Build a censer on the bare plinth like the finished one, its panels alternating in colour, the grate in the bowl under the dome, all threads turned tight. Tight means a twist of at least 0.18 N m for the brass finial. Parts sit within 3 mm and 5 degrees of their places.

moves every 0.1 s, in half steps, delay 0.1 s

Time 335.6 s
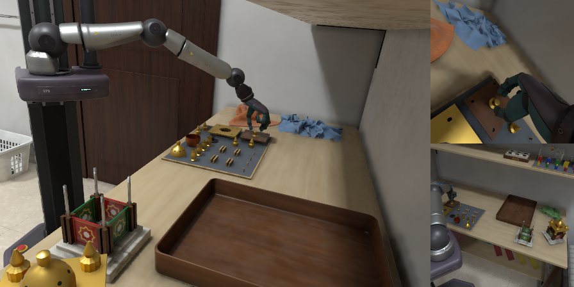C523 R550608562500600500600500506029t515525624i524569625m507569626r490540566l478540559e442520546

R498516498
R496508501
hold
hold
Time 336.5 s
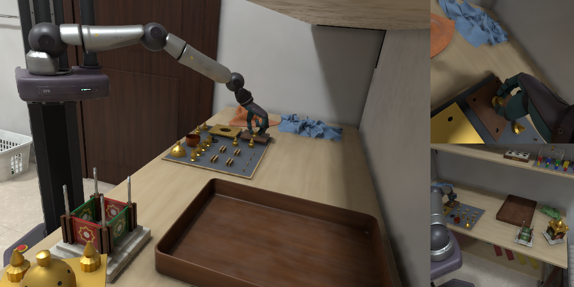C523 R550612562500600500600500506019t515529624i524564625m507563626r490540566l478540559e442523546

Rt500504500i500495500m500494500
Rt500499500i500495500m499500500
Rt500499500i500495500
Ri499494500m500501499
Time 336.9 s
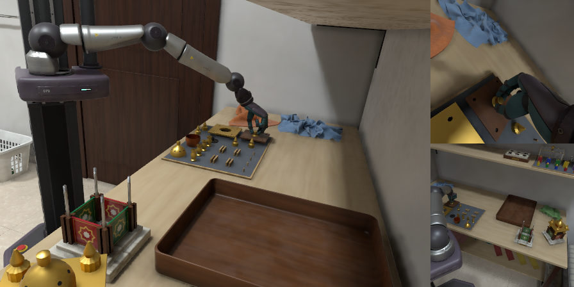C523 R550612562500600500600500506013t515531625i524558626m506559626r490540566l478540559e442523546

Rt501505499i499499499m500497499
Rt501510498i499499499m500495499r500500497l501500498
Rt501508498i500501499m500496499
Ri500499499r500500497l501500497
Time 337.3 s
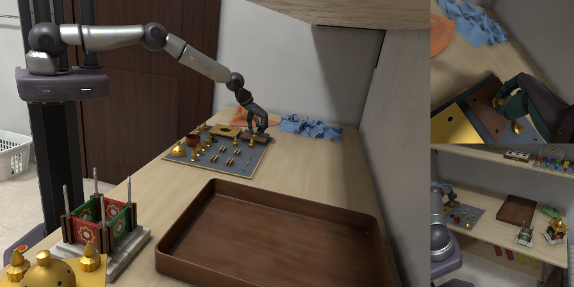C523 R550612562500600500600500506011t515531625i524557625m506558625r490540566l478540559e442523546

Ri499497499r500500497
R498490500m500496498r500500497l500500498
R498476500r500500497l500500498
R498460500t500507498r500501498l500501498e495482507
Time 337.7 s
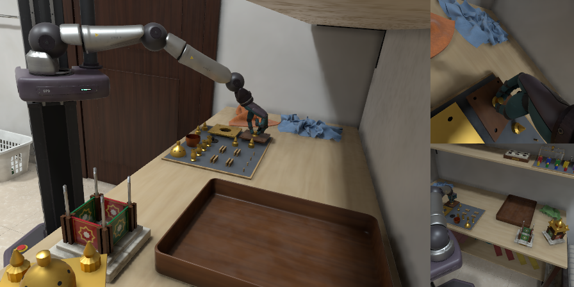C523 R550611562500600500600500506011t515532624i524557625m506558625r490540561l479540556e442522546

R496454501r500501498l500501498
R496460499
R496474499r500501498
Rt500508498i500496499m499495498l500500499
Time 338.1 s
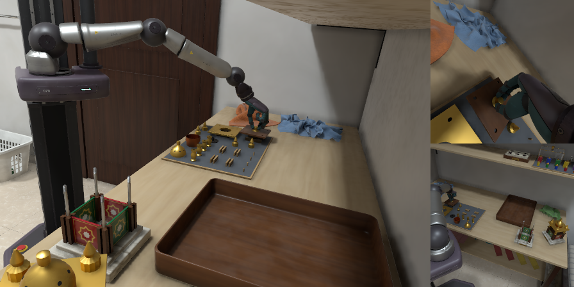C523 R550605563500600500600500506011t515532624i524558625m507558625r490541559l478541554e441518547

R498494500t500509498r500501498l500501498
hold
Rm500495498r500501498
R496494499
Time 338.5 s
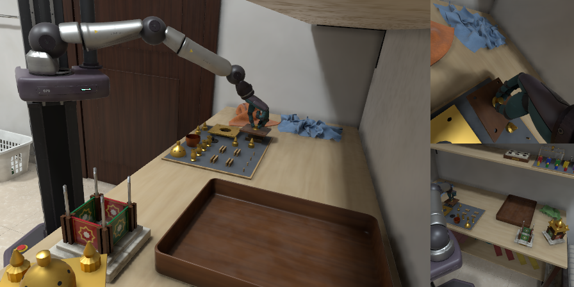C523 R550604562500600500600500506010t515532624i524557625m506558625r490542557l478542552e441518547

R493478495
R490460485
R475452455
R457458423
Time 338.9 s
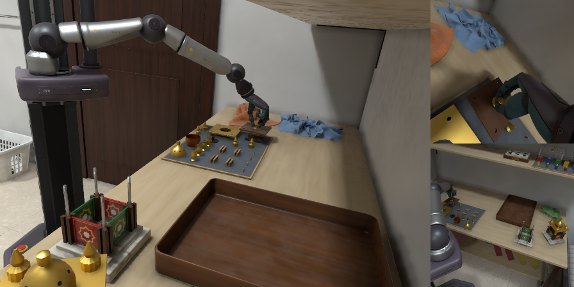C523 R549601561500600500600500506010t515532624i524557626m506558625r490543556l478542551e440512546

R440464395
R431468383
R426468379
R426470379
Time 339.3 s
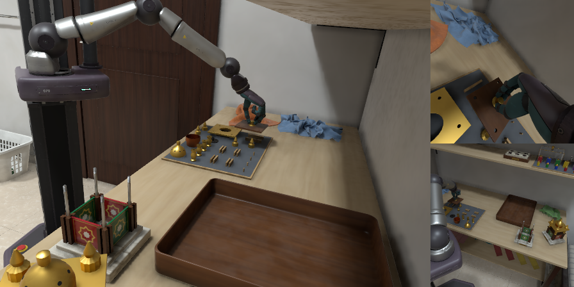C523 R540595545501600501600499506010t515532624i524557626m506558625r490543556l478542551e437494536

R428470379
R428470377
R428472377
R428472377
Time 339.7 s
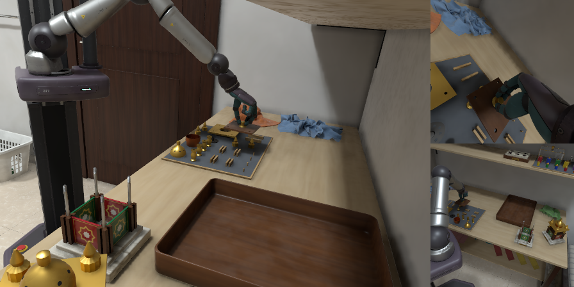C523 R530591527501600500600499506010t515532624i524557626m506558625r490543556l478542551e434484523

R428472377
R428472377500498500500
R428472377
R428472377
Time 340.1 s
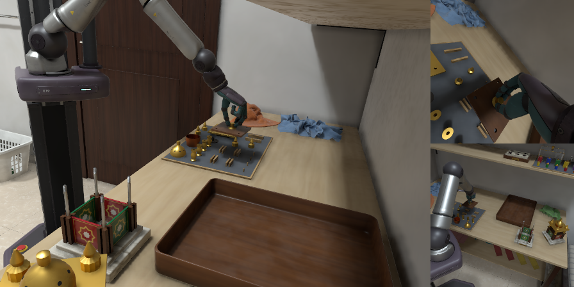C523 R519587506500600500600500506010t515532624i524557626m506558625r490543556l478542551e427475504

R429474375
R427474375
R429474375e432486407
R428476377e429490413
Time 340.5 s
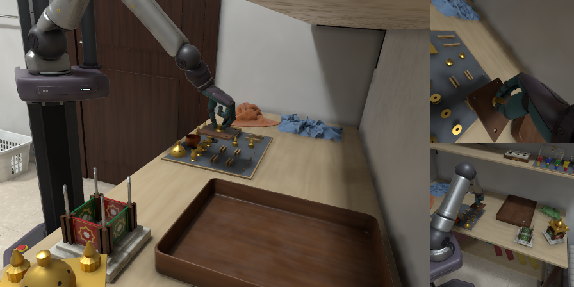C523 R508583486501600500600499507010t515532624i524557626m506558625r490543556l478542551e416470486

R428476377502498500500t499508498m500494498l500500499e428494419
R428478377
R427476375
R427478375500498500500
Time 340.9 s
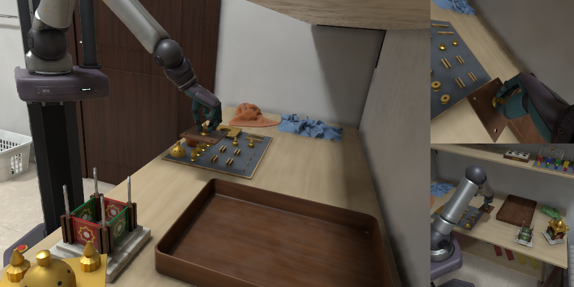C523 R496579465501600501600499507010t515532625i524557625m506558626r490543556l478542551e404468472

R427478375
R427480375500498498500
R427480375
R427480375502498498500
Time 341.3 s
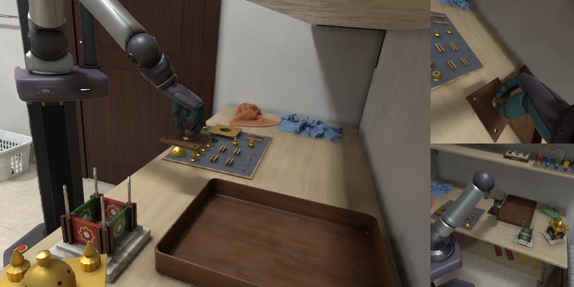C523 R485576444501600501600499508010t515532625i524557625m506558626r490543556l478542551e392469462

R427480375
R427480375500498500500
R427482375500498500500
R427482375500498500500
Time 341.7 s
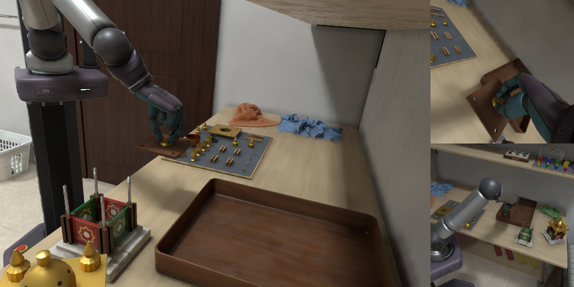C523 R472573421502600501600498510010t515532625i524557625m506558626r490543556l478542551e380473452

R427484375
R427482375500498500500
R428484377
R428486379500498500500
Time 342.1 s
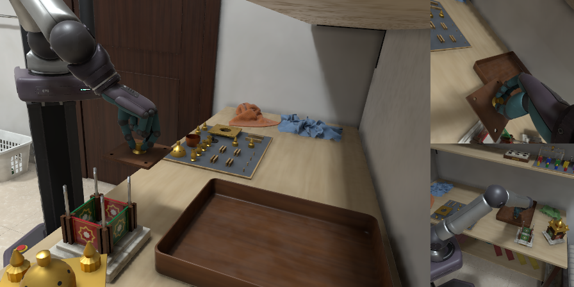C523 R462571403502600502599498510010t515532625i524557625m506558626r490543556l478542551e376477447

R436494394500498498500
R447506415
R468522446
R482534472
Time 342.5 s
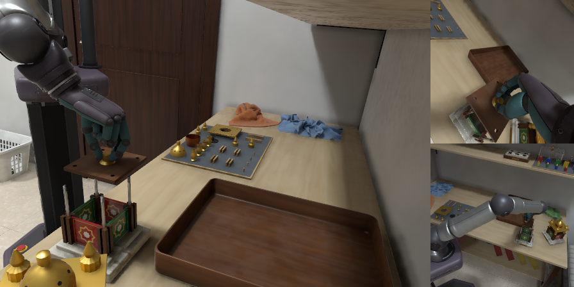C523 R451570383503600502599497512010t514532625i524557625m506558626r490543556l478542551e372487440

R493528491
Rt500509498m500494497
hold
hold
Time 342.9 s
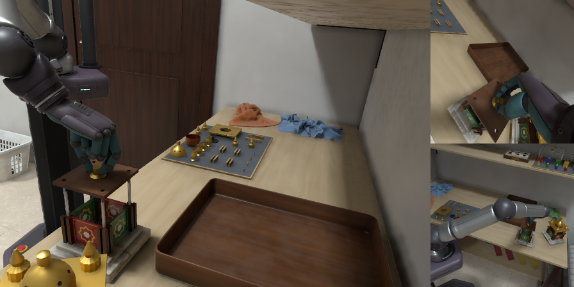C523 R449574381503600502599497512010t515532625i524557625m507557626r490543556l478542551e372490438

R500498502
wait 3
R500498502
R501498504
hold
hold
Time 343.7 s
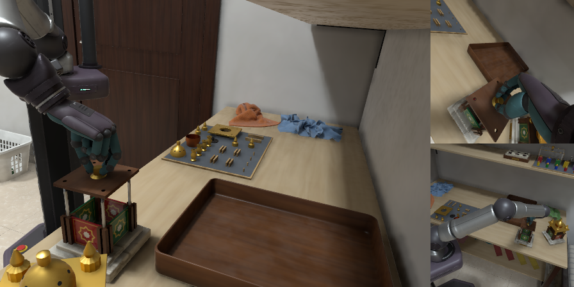C523 R450574381503600502599497512010t515532625i524557625m507557626r490543556l478542551e372490438

hold
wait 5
R494500501498504502500t501509497i499498499m499493496
R494502501499506504500
R494506503
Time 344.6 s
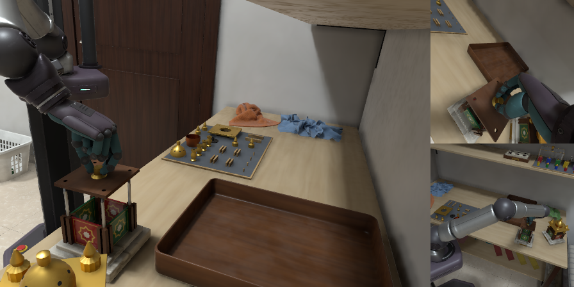C523 R449575381502600501599498511010t515532625i524557625m506557625r490543556l478542551e372489439

R498508502498502502500
R498510502
R498510500
R498510502
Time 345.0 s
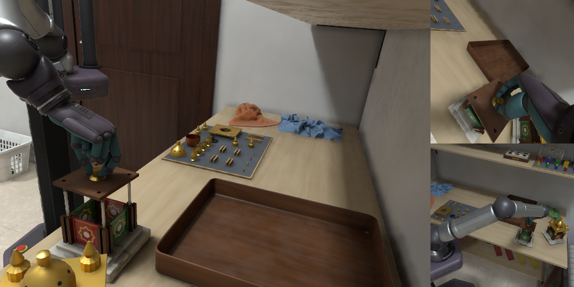C523 R449576381501600500600499509010t515532624i524557625m506557625r490543556l478542551e373489439

R498498502
hold
hold
hold
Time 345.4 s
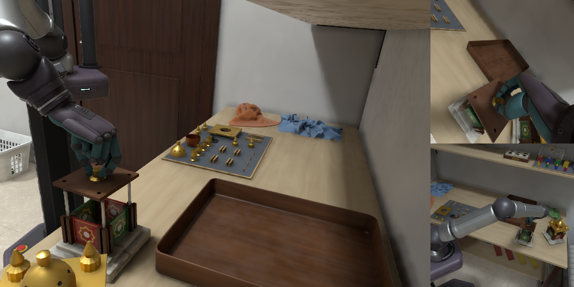C523 R449576381501600500600499509010t515532624i524557625m506557624r490543556l478542551e373489439

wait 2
R498492500
R498486500
R498486500t499509498m500495498
hold
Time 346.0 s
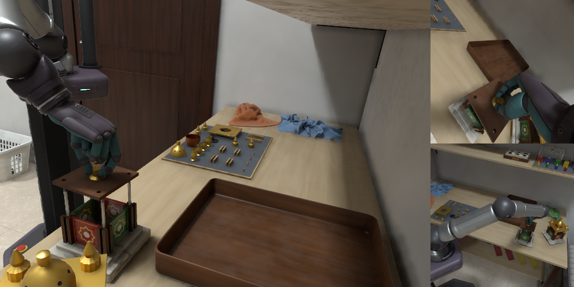C523 R449575381501600500600499509010t515532624i524557625m506557625r490543556l478542551e372488439

hold
R498496502
hold
hold
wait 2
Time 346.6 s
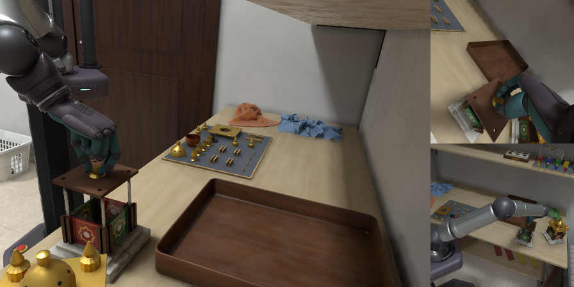C523 R449574381501600500600499509010t515532625i524557625m506557625r490543556l478542551e372488439

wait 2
R498500502500498500500
R498500502498494500500
R498502502498492500500
R498504502498492500500
R498508502
R498510502
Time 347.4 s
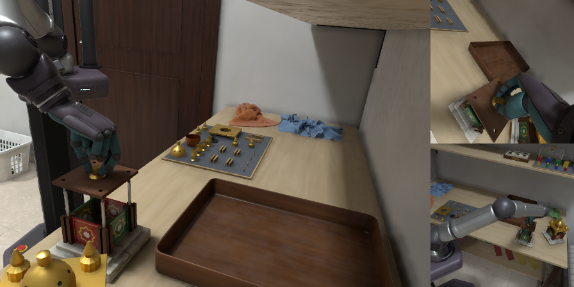C523 R449575381500600500599500513010t515532625i524557625m506557625r490543556l478542551e373489439

R498510500
R498510500
R498508500
hold
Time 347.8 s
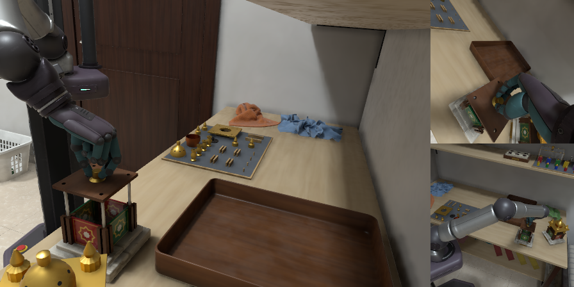C523 R449577381500600500599500514010t515532625i524557625m506557625r490543556l478542551e373490438

R498502502
hold
hold
hold
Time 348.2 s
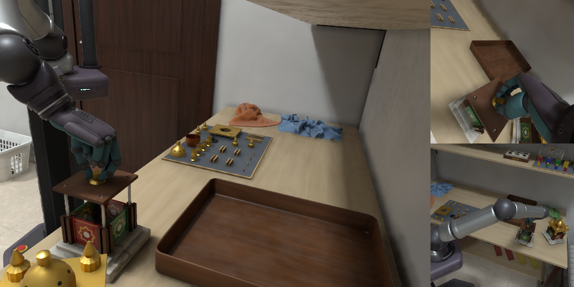C523 R449578381500600500599500514010t515532625i524557625m506557625r490543556l478542551e373491438

R498508502
R498520502
R498538502
R498550500
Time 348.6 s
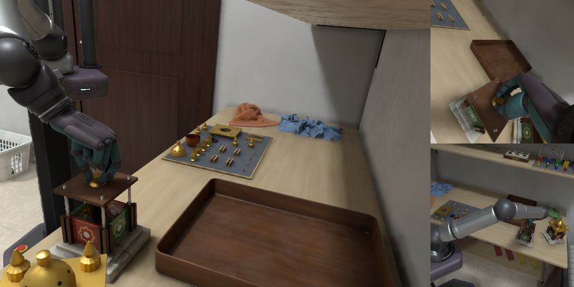C523 R449581381500600500599500514010t515532625i524557625m506557625r490543556l478542551e373492437

R498560502
R498560502
R500548502
R500534502
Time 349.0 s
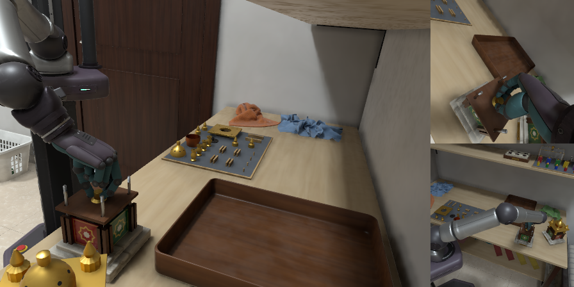C523 R449590381500600500599500514010t515532625i524557625m506557625r490543556l478542551e373497435

hold
R498506502
R498500500
Rt499507498i500499500m499495498
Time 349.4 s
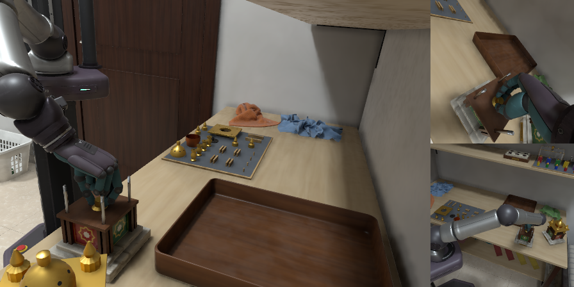C523 R449593381500600500599500514010t515532625i524557625m506557625r490543556l478542551e373499434

Rt500502500m500498500
Rt500499500i500501500m500501500
Rt500497500i500503500m500503500
Rt500495500i500505500m500505500
Rt500491500i500512500m500512500r500499502l501499504
Rt500494500i500509500m500510500r500498506l500499503
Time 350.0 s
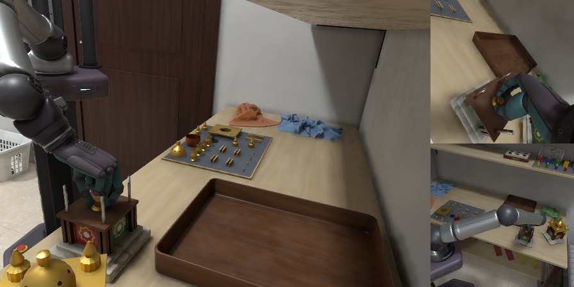C523 R449593381500600500599500514018t515528625i524561626m506561625r490543556l478542551e373499434

Rt500497500m500506500r500499505l501498506
Rt500501500r500499503l500499503
Rr500500502
Rr500500502l500500502
Rr500500502
Rr500500502
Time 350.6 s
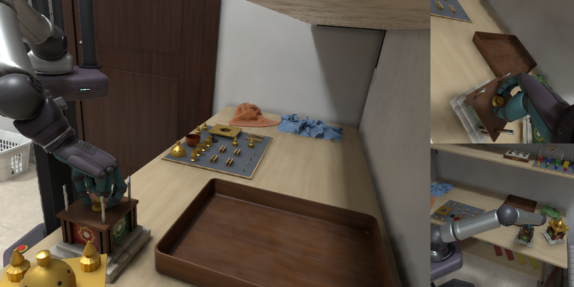C523 R449593381500600500599500514030t515524625i524569626m506569625r490541564l478540558e373499434

Rr500500502l501500502
Rr500500502
hold
Rr500499501
R498488502
R498468502
R498438502
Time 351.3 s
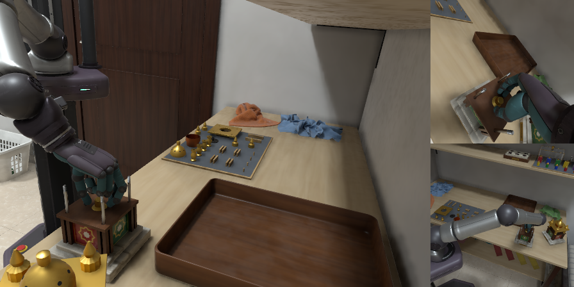C523 R449592381500600500599500514030t515524625i524569626m506569625r490540566l479539559e373499434

R498410502
R498402502
R498412502
R498438502
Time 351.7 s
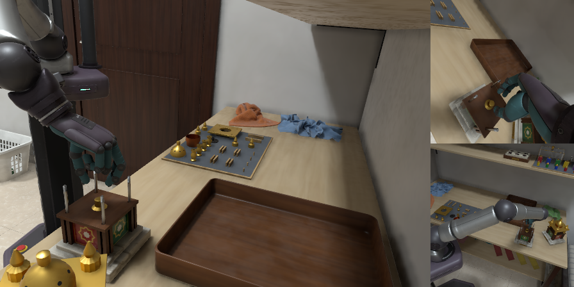C523 R449579381500600499599500514030t515524625i524569626m506569625r490540566l479539559e373492437

R500464500
hold
hold
R498498502
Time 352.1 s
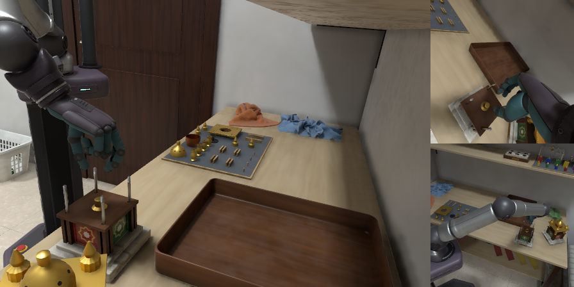C523 R449573381500600499599500514030t515524625i524569626m506569625r490540566l479539559e372488439

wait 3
Rt500499500i499502501m500499500
Rt500491501i498511502m499493496
Rt500478501i497524501m499478478
Rt500470499i494529499m499477462
Rt500472497i493525496m499485459
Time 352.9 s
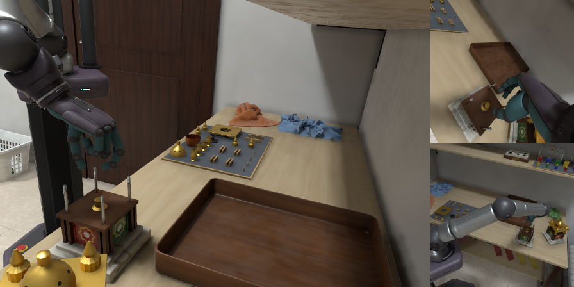C523 R449573381500600500599500514039t515516626i522580628m506560619r490540566l479539559e372488439

Rm500494474
Ri498505498m501498490
Ri499504498m501499494
hold
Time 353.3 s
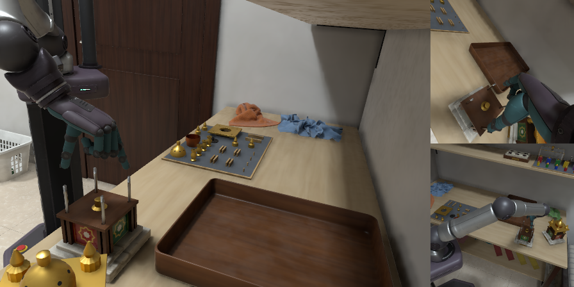C523 R449573381500600500599500514069t515489623i516602625m505543579r490540566l479539559e372488439

hold
hold
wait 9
R499482508i500504499
R499470518500502500500t500504501i499500500
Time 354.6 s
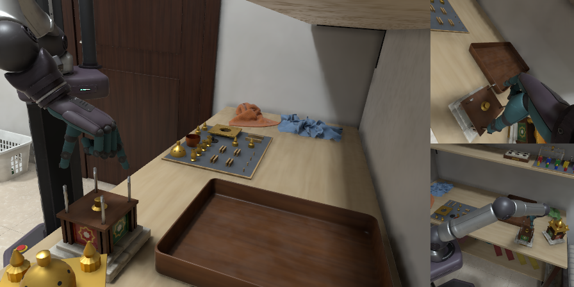C523 R449573381500600500599500514069t515488623i515601625m506543575r490540566l479539559e372488439

R501472550500506500500
R502490585500508500500t500508501i499495501
R505508619500512500500i500495501
R508518636500512500500t500506500i500494500
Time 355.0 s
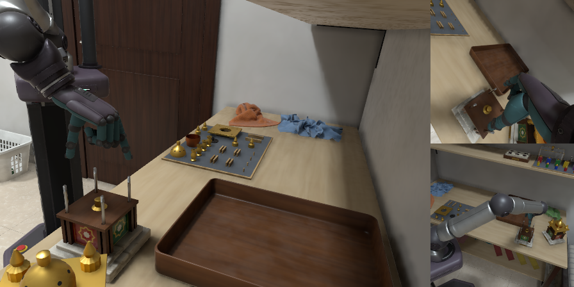C523 R449569387500600500599500511064t515493624i515601625m506543575r490540566l479539559e371482443

R511522644500514500500t500505500
R515524647500514500500t500505500i500492499
R517524647500516500500t500506500i500496500
R519526647500516500500t500511500i500491500
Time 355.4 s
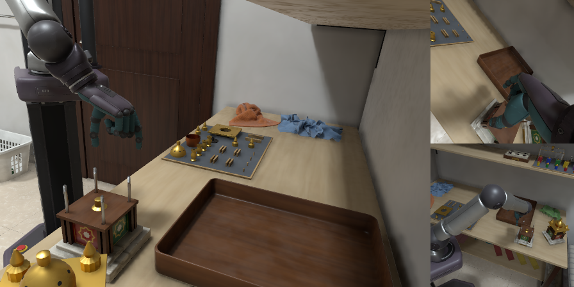C523 R452573413500600499600500503051t515501624i515591625m506543575r490540566l479539559e368469454

R523524646500514500500t500504500i500497500
R527526646502514500500t501507500i501493500m500500497r500501498l500500498
R531524645502514500500t500504500i500495500m500501500r499500500l500499500
R533526643502516500500t500511500i500489500m500500501r500500501
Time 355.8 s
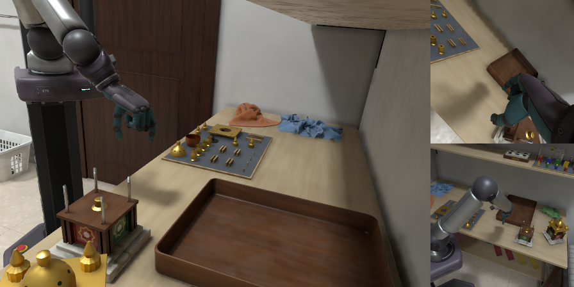C523 R455577433500600499600500495042t515508624i515586625m506543574r490540566l479540559e370464459

R534524641500516500500t500511500i500488500r500500501l500500501
R538526640500516500500t500510500i500495500
R542526639500514500500t500502500i500495500
R546526639500514500500t500502500e591494560
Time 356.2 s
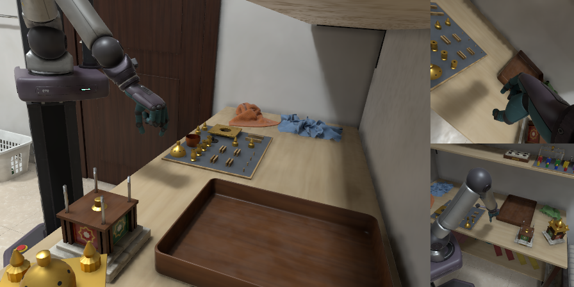C523 R461582457500600500599500486024t515519624i515574625m506543575r490540566l479539559e379461466

R550524636500516500500t500499500m500500499e597498567
R552526636500516500500t500506499i500493499m500500498r500500498l500500499
R556526633500516500500t500502500i500497500m500500499r499500500l501500500
R558526633500516500500t500506499i500494499m500500499r500500499l500500499
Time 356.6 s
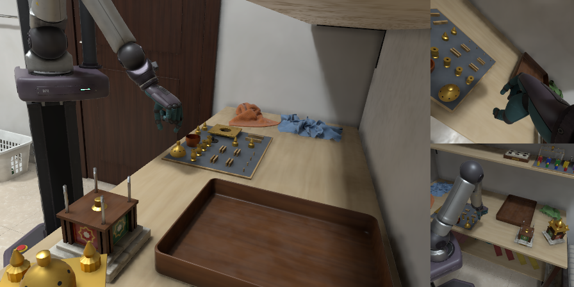C523 R470586479500600500597500477021t515521624i515571625m506543574r490540566l479539559e395460477

R561524631500516500500t500499500i500503500m500500501r500500501l500500501e592524580
R565524630500516500500e588532576
R567526630500516500500
R571526627500516500500
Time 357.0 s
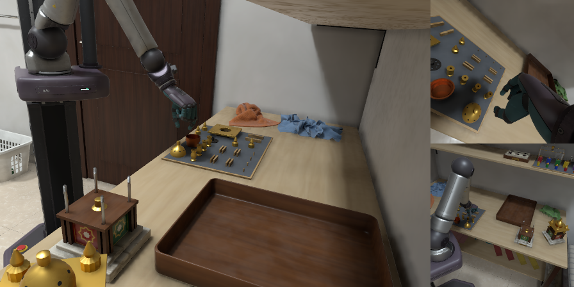C523 R480590501500600500595500468018t515523624i515570625m506543574r490540566l478539559e410463490

R575526625500516500500
R576526620500514498500
R570530609500514498500
R560534590500512498500
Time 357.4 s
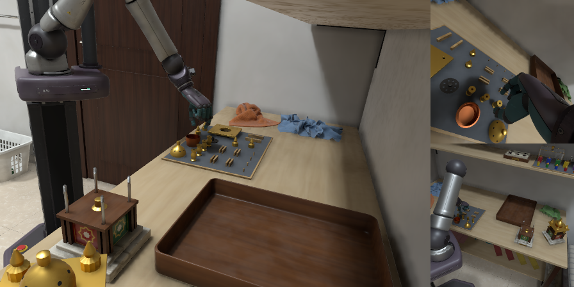C523 R493595521500600500592500460020t515523624i515571625m506543574r490540566l478539560e423471501

R539540561500508500500
R521544533
R506534513
hold
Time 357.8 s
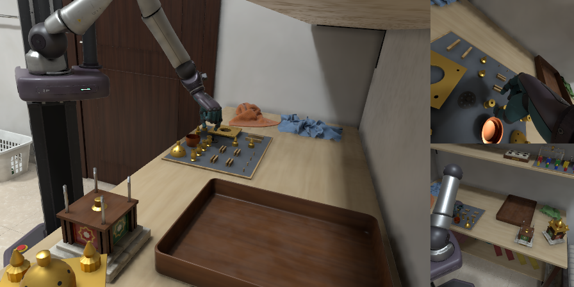C523 R501602534500600500589500455020t515522624i515571625m506543574r490540566l478539560e433482508

R498504500
hold
hold
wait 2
R496498499
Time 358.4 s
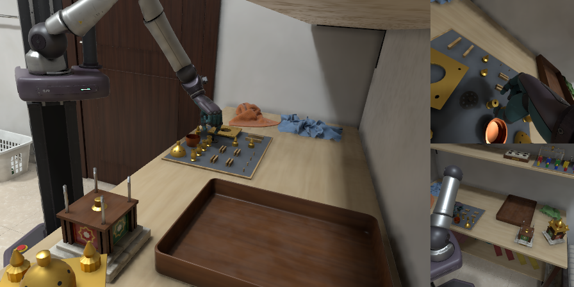C523 R501604534500600500589500455020t515522624i515571625m506543574r490540566l478539560e433482509

hold
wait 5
R498508500
R498518500
R496528501
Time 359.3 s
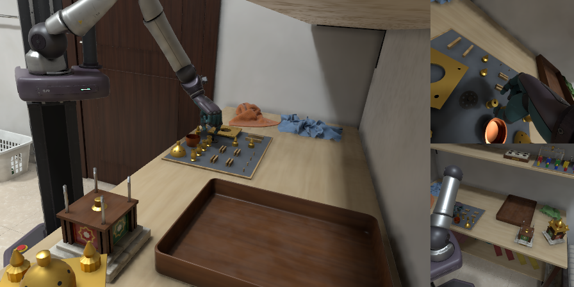C523 R501604533500600500589500455020t515522624i515571625m506543574r490540566l478539560e433482508

R496530501
R498530500
R498526500
R498518500
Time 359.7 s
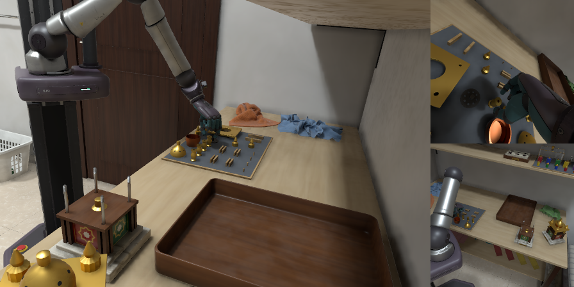C523 R501610534500600500589500455020t515522624i515571625m506543574r490540566l478539560e436487509

hold
R498502500
hold
Rt500504500i500496500
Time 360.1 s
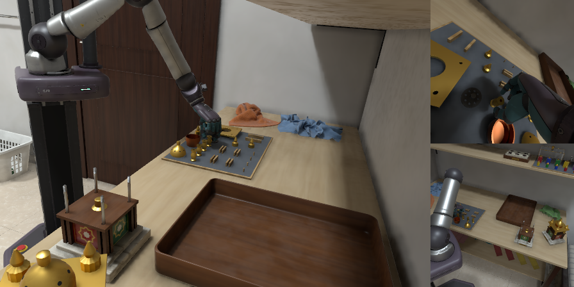C523 R501612534500600500589500455020t515522624i515571625m506543574r490540566l478539560e437488509

hold
hold
Rt500503500i500496500
Ri500496500
